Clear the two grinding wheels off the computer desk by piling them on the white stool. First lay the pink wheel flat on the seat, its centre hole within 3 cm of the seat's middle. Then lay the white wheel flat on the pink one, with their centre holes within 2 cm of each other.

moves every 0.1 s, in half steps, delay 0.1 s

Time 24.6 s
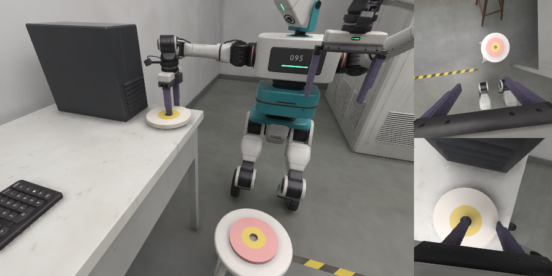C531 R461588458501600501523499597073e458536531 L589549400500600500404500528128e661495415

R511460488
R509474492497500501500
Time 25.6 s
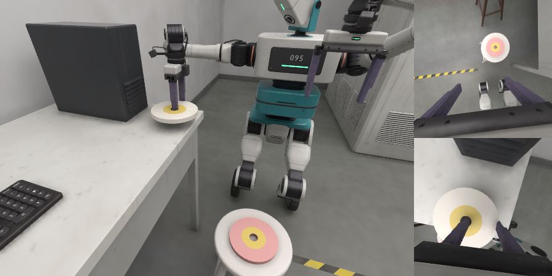C531 R469580450500600500521500598073e456536520 L589549400500600500404500528128e661495415

R574492434496492500500e504492415
R578492431496492500500e510492409
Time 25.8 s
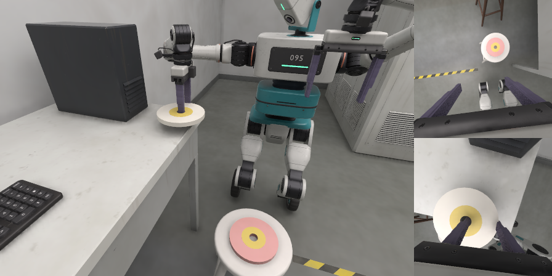C531 R479580442500600501517499599073e455536506 L589549400500600500404500528128e661495414

R578494431496492500500e516496406
R578498431496490500500e522498407
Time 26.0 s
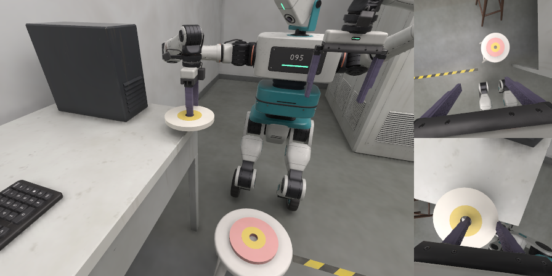C531 R485580436500600501515499599073e456535500 L589549400500600500404500528128e661495414

R578504431496490500500e529496411
R575516432496492500500e532502419
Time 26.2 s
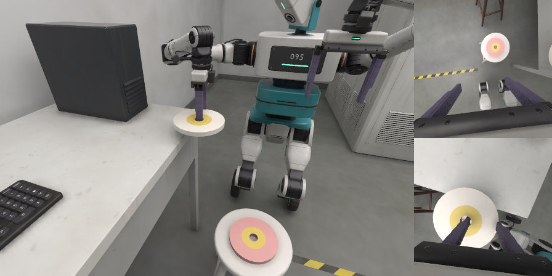C531 R496580426500600501510499599073e460535484 L589549400500600500404500528128e662494414

R573530435496492500500e534510427
R567544441496492500500e535512435
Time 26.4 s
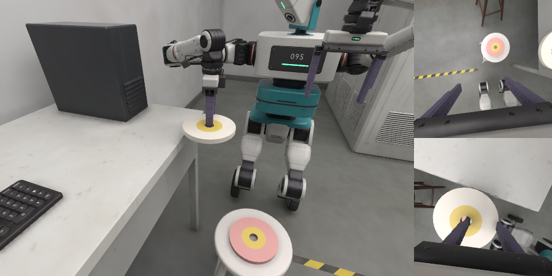C531 R502582420499600501508499600073e462536479 L589549400500600500404500528128e662495414

R560556447497492498500
R553566452
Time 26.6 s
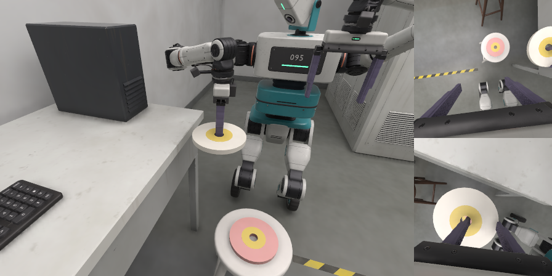C531 R512590412499600501504499600073e468539468 L589549400500600500404500528128e661495414

R547576458496496500500
R542582462496494500500
